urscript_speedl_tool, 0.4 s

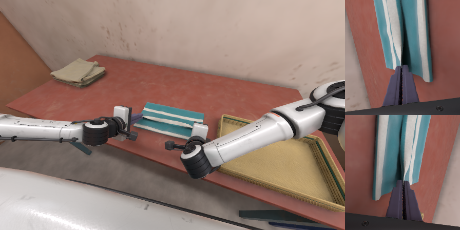R 115 450 290, 22 62 75, 17 -79 59, 3. L -165 451 370, 22 62 75, -17 79 -59, 3. Base. Head 12 50. Camera 1287, 0 77 64, 100 0 0

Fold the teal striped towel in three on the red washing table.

speedl(in_tool([0.000, -0.006, -0.005, 0.01, 0.01, 0.02]), a=5) # right
rq_move(244) # right
speedl(in_tool([0.001, 0.003, -0.005, 0.00, 0.00, 0.00]), a=5) # left
rq_move(245) # left
set_base([0.000, 0.000, 0.000])
set_head([0.00, 0.00])
